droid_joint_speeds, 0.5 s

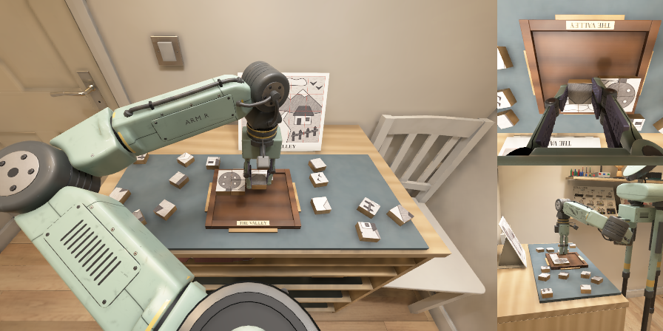R joints -61 104 68 125 -114 -99 -68, 581 -28 78, 0 0 -100, 0 100 0, 39. Torso joints 594. Base. Head 0 45. Camera 237 0 467, 71 0 -70, 0 -100 0

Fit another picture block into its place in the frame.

[0.00, -0.07, 0.11, 0.06, 0.11, 0.06, -0.02, 0.74, 0.000, 0.000, 0.000, 0.000, 0.00, 0.00]
